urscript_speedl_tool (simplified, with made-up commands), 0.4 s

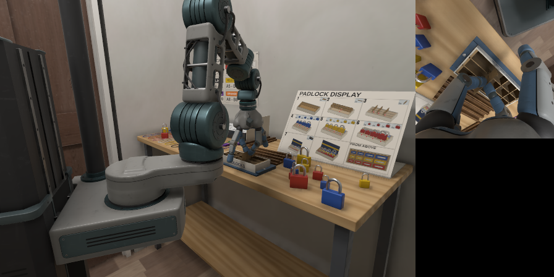R 145 261 843, 4 100 7, -62 -3 78, 0, tips 0 -7 156, 98 0 155, 0 8 156, -97 0 156. Base. Camera 1146, -1 24 97, 100 4 0

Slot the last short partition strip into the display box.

speedl(in_tool([0.004, -0.001, 0.009, 0.00, 0.06, 0.00]), a=5)
rq_move(255)
set_thumb([0.000, 0.000, 0.000])
set_index([0.000, 0.000, 0.000])
set_middle([0.000, 0.000, 0.000])
set_ring([0.000, 0.000, 0.000])
set_base([0.000, 0.000, 0.000])
